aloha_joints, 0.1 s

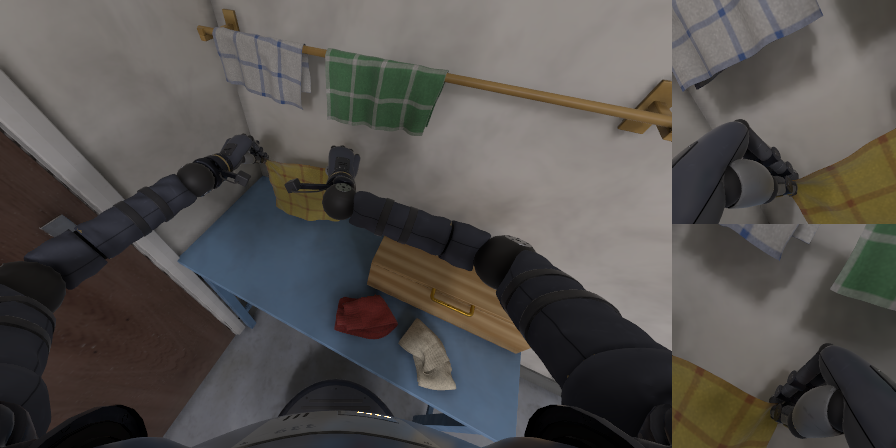R joints 55 15 -74 88 -18 -71 90, 679 5 262, 64 8 -77, 77 -15 62, 0, tips 15 41 125, 21 51 126, 4 48 126, -13 47 121, -27 49 109. L joints 52 46 -62 83 19 -14 57, 722 209 261, 55 -33 -76, -77 16 -62, 0, tips 14 -42 126, 21 -51 126, 4 -50 126, -12 -47 122, -27 -49 109. Torso joints 775. Base. Head 0 52. Camera 126 0 719, 61 0 -79, 0 -100 0
[0.910, 0.805, -1.087, 1.454, 0.330, -0.240, 1.002, 0.00, 0.014, -0.042, 0.126, 0.021, -0.051, 0.126, 0.004, -0.050, 0.126, -0.012, -0.047, 0.122, -0.027, -0.049, 0.109, 0.965, 0.254, -1.295, 1.538, -0.310, -1.240, 1.576, 0.00, 0.015, 0.041, 0.125, 0.021, 0.051, 0.126, 0.004, 0.048, 0.126, -0.013, 0.047, 0.121, -0.027, 0.049, 0.109, 0.775, 0.000, 0.000, 0.000, 0.000, 0.909]

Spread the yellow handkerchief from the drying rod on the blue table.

[0.946, 0.788, -1.127, 1.402, 0.359, -0.215, 0.988, 0.00, 0.016, -0.062, 0.119, 0.020, -0.039, 0.121, 0.005, -0.045, 0.124, -0.012, -0.047, 0.122, -0.027, -0.049, 0.109, 0.967, 0.238, -1.290, 1.494, -0.310, -1.217, 1.588, 0.00, 0.017, 0.057, 0.119, 0.020, 0.040, 0.122, 0.005, 0.042, 0.123, -0.012, 0.048, 0.122, -0.027, 0.049, 0.109, 0.775, 0.000, 0.000, 0.000, 0.000, 0.909]
